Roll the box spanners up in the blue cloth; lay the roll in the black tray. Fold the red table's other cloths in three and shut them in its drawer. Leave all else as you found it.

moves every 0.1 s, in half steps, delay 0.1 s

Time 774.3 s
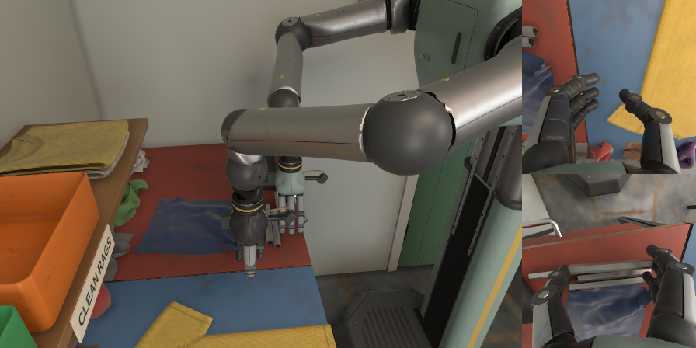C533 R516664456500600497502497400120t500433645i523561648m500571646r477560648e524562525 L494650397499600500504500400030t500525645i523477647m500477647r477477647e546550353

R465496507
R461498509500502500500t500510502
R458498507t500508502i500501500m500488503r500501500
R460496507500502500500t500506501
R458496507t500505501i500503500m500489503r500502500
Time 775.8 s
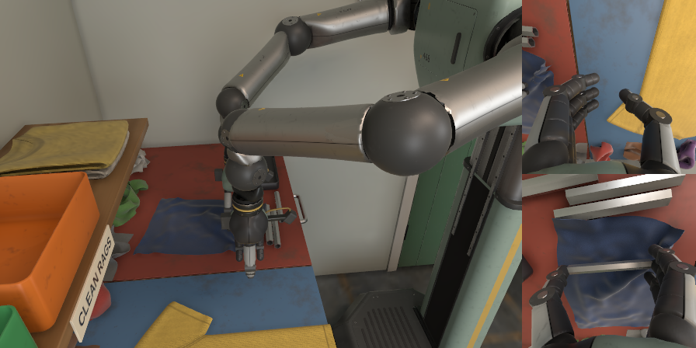C533 R482664460500600498497498400121t500431644i523564647m500569646r477563648e524560516 L494650397499600500504500400030t500525645i523477647m500477647r477477647e546550353

R462504506
R464512506t500509502i500499500m500490502r500499500
R467518502t500507502
R475520502t500509502m500491502
R484520503t500508501i500501500
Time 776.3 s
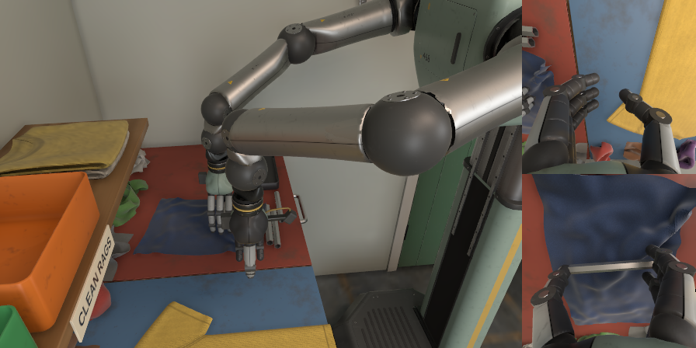C533 R472667461500600498496498400120t500432645i523561648m500570645r477561648e525563505 L494650397499600500504500400030t500525645i523477647m500477647r477477647e546550353

R492520503t500506501i500502500m500492502r500501500
R499516503r500502499
R503508503t500504500i500502499m500492502
R503500503t500503500
Rm500493502r500502500
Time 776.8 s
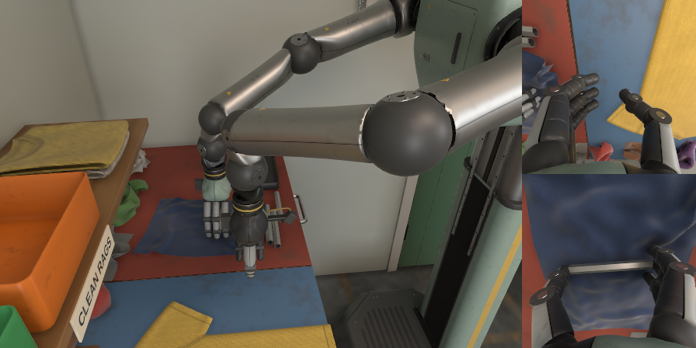C533 R470671461500600498497498400121t500432644i523563647m500571645r477562647e528567497 L494650397499600500504500400030t500525645i523477647m500477647r477477647e546550353

Rt500503501m500493502r500501500
hold
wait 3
R508498506
Rt500503501
hold
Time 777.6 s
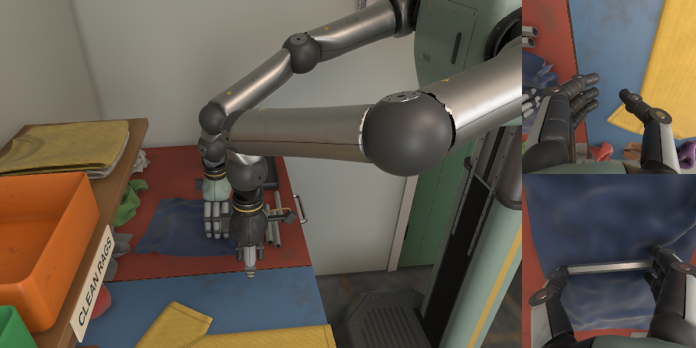C533 R470671462500600498496498400121t500431644i523563647m500570645r477563647e527567498 L494650397500600500504500400030t500525645i523477647m500477647r477477647e546550353

hold
hold
Rt500504501
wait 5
Ri500501500
Rt500503501i500502500m500495502r500502500
Rt500500501i500504500m500498502r500505500
R505496503t500499501i500504500
hold
Rm500497501
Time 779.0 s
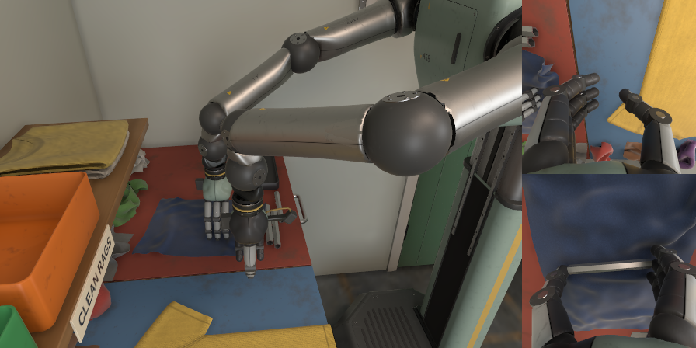C533 R470671461500600498497498400123t500429644i523568647m500570646r477568647e527567499 L494650397499600500504500400030t500525645i523477647m500477647r477477647e546550353

R503498503499500498500t500498501i500503500m500500501r500503500
Rt500500501i500501500m500499501r500501500
R505496503t500497501i500504500m500502501r500504500
Rt500499500i500501500m500501500r500501500
R506496504t500495499i500504500m500504499r500504500
